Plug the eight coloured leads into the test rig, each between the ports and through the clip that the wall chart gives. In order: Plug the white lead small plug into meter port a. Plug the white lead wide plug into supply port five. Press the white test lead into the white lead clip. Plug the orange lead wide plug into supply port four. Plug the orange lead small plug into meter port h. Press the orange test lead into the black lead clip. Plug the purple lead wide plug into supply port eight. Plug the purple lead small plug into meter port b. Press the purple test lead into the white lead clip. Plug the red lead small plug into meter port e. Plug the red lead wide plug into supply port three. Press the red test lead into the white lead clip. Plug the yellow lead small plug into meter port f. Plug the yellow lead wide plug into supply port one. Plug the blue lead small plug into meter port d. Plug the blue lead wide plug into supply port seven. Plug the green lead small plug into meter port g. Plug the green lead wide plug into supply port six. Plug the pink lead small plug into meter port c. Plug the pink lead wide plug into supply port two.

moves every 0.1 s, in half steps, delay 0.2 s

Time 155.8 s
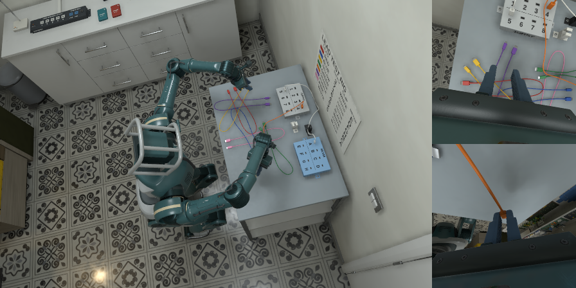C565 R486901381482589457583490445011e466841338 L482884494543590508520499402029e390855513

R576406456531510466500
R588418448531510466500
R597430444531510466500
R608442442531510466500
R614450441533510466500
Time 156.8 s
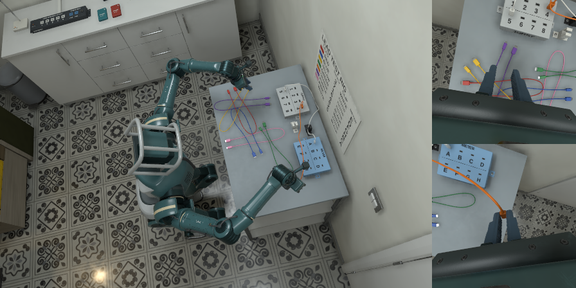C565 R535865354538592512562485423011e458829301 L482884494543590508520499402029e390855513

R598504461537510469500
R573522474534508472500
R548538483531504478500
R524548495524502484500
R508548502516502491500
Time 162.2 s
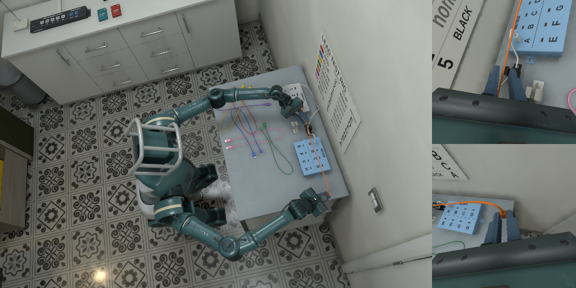C565 R562875344565564540553500415011e459849287 L551904447565560453425561475018e440874474

hold
L500500500500500500482
hold
hold
hold
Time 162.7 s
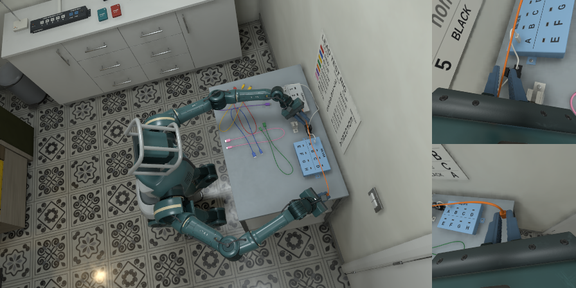C565 R562875344565564540553500415011e459849287 L552904447565560453425561475015e441874472

hold
hold
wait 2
R500506502 L502504502504496501500
R499514504 L503510507510492502500
R498524508 L506520511517484506500
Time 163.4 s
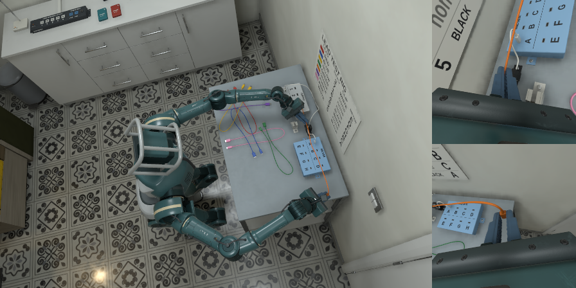C565 R562875344565564540553500415011e459849287 L552904447565560453425561475002e441874472

R498532510 L507528516523478507500
R497544514e502506500 L509532516527474506500
R496554518 L507530518527472506500
R496556520 L505522513522478504500
R494556517 L504516509514486503500
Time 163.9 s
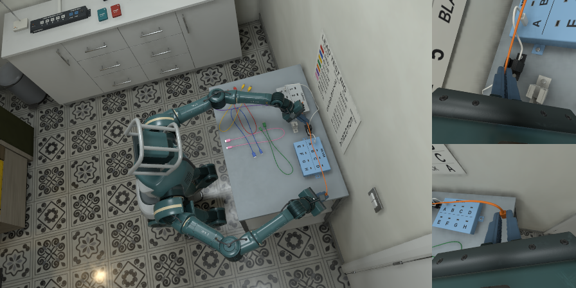C565 R561884346565564540553500415011e460850287 L554911450568569477427563474002e441871472

R495546515 L503508507
R495540513 L500502502502498500500
R498528510
R499518506
R500508502
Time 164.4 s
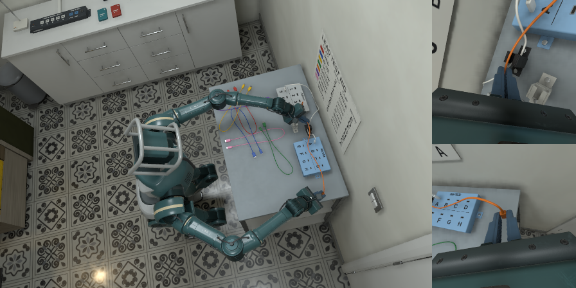C565 R560896351565564540553500415011e461854288 L554913452568572489428564473002e442869470

hold
R500500500
hold
L500502500
L502510500
L504518501
L504520501
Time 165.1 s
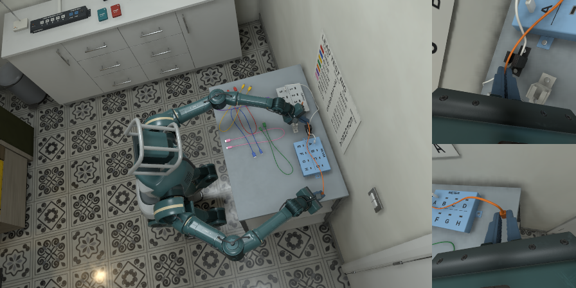C565 R560898351565564540553500415011e461855288 L554913452568572489428564473002e442869470

L500516500
L496512499
L496510499
L502510502
L506512501
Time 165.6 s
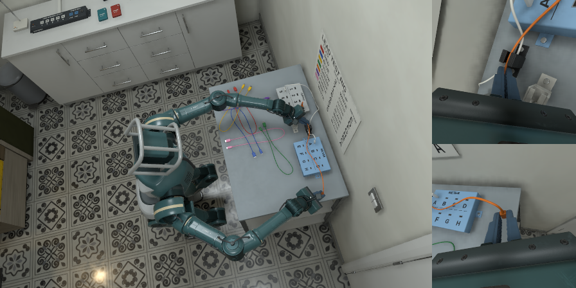C565 R560898351565564540553500415011e461855288 L554917452568572489428564473002e443871469

L504512501
L500510500
L492504498
L486502497
L488500498
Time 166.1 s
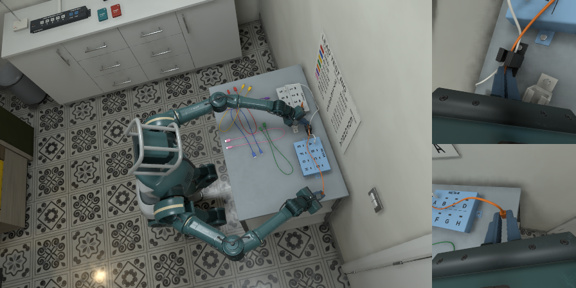C565 R560898351565564540553500415011e461855288 L555920452568572489428564473002e443873468

hold
hold
hold
R489502504500500502500 L502500500
R474506509497500505500 L506500501
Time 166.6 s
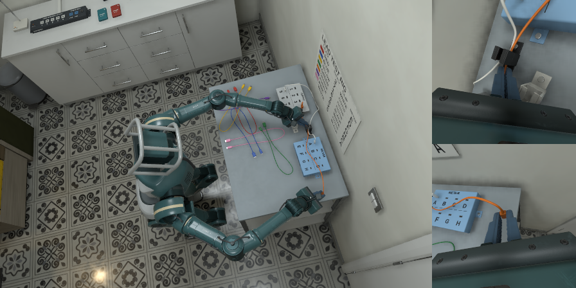C565 R560898351565564540553500415011e461855288 L553921452568572489428564473002e442872471

R452512515492498511500 L510502502
R434516521487496516500 L514504503
R414518530484494519500 L518504504
R400518533483492523500e489468496 L518504504
R393516533483492525500e490466500 L514504503
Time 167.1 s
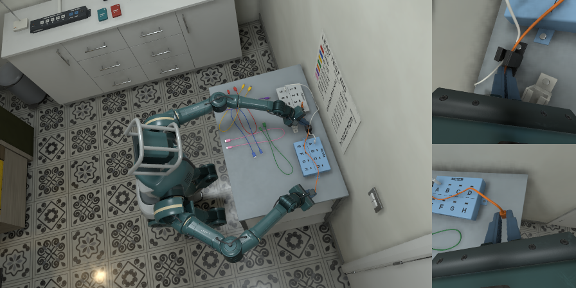C565 R549900355559572537554499416011e460852287 L555921453568572489428564473002e443873468

R393512535483492525500e494468507 L510504502500498498500
R392510539483492525500
R395506544483492525500 L506504499
R405506548485494523500 L506504499
R422508552486496520500 L506504499500500498521
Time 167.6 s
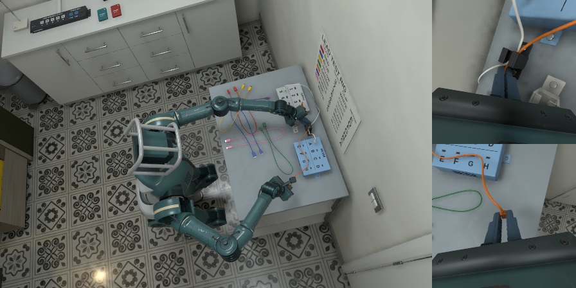C565 R522903364541587528560498420011e457844287 L557921453569572489428564473002e445874463

R458512549489504512500
R495512546496512501500
R541506537503520486500e515488548 L506506499
R578498530507526475500e513492546 L503510496
R603484523512530470500e512496541 L502508498
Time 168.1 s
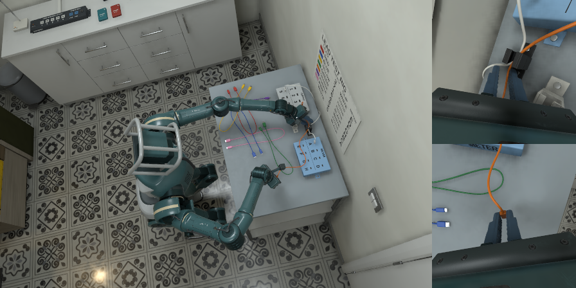C565 R510905376533592519557497418011e461839297 L558919454570571490429565473021e445874462

R613476519515530468500 L500502498
R612470521517530467500 L494494501
R607472526517528465500 L485480501
R592482529517522469500 L474458505
R576496528515518475500 L468440506
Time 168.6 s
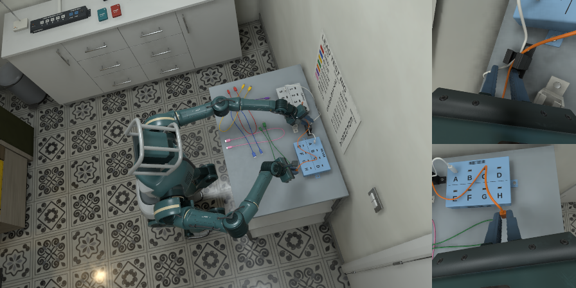C565 R536900382561578516532495405011e465839309 L558919454569572489429565473023e445874462

R555512521512512482500e512522539 L461428511497496504500e471446562
R538524514506506489500 L454424513493492505506
R523528507503502495500 L444430523488484508500
R514530503 L437442530482476511500
R508522502 L429458539477466514500
